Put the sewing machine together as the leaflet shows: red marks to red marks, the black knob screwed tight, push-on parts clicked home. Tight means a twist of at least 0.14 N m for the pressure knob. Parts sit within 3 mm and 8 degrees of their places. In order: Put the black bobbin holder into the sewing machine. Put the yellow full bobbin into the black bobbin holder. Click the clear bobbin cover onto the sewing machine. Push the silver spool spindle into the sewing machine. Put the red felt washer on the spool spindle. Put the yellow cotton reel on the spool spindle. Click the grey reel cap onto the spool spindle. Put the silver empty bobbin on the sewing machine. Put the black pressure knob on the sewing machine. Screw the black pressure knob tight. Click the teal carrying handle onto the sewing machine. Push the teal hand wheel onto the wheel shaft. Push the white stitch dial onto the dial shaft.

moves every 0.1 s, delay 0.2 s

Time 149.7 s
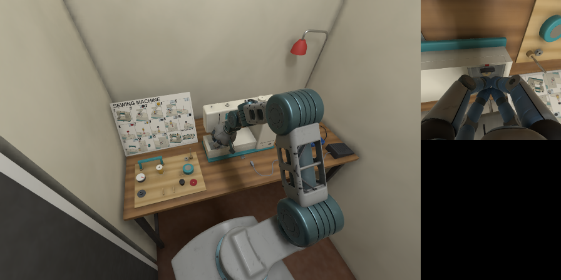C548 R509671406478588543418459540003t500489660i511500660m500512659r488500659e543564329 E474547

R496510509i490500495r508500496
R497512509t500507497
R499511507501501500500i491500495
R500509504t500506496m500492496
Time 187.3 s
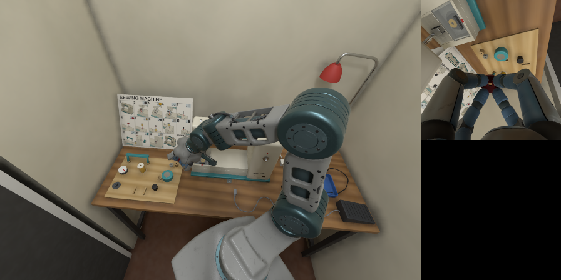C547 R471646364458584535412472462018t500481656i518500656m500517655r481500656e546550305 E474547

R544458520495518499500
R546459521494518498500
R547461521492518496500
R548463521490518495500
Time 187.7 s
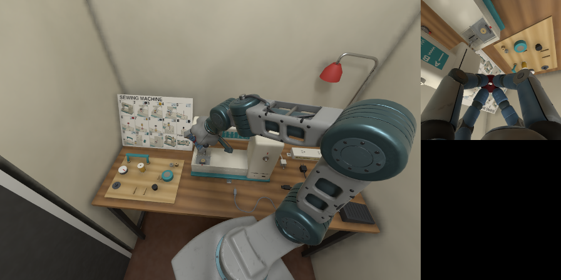C547 R489627372465583543406468486018t500480656i518500656m500517655r481500656e558548295 E474547

R549465521487518495500
R551468521485517494500
R554471521484517493500
R555474521483517493500
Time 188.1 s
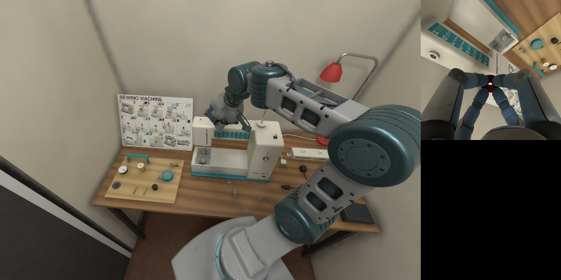C547 R510611380480590538405473514018t500480656i518500656m500517655r481500656e560548293 E474547

R557478520482516494500
R558483520482515495500e497512552
R556494517484514497500e503515550
R551504514487512498500
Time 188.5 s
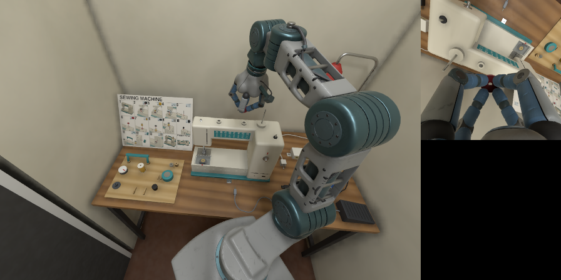C548 R534600388495598519410488542018t500480656i518500656m500517655r481500656e555549307 E474547

R533513509492508498500
R515519504
R503514501499501499500
R500505500
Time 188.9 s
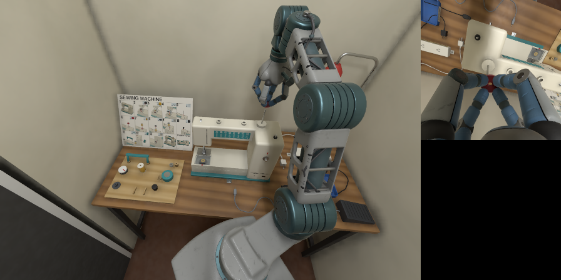C548 R554600392499600501418499557018t500480656i518500656m500517655r481500656e557554322 E474547

hold
hold
R499501500
R499502501
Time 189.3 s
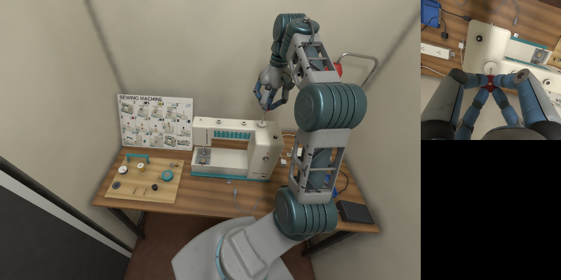C548 R555603393500600500419500558018t500480656i518500656m500517655r481500656e558555322 E474547

R499504501
R499504500
R500505500
R500504500
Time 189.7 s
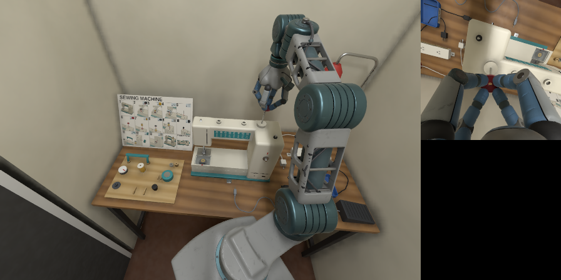C548 R555604393500600500419500558018t500480656i518500656m500517655r481500656e558555323 E474547

R500503500
hold
hold
hold
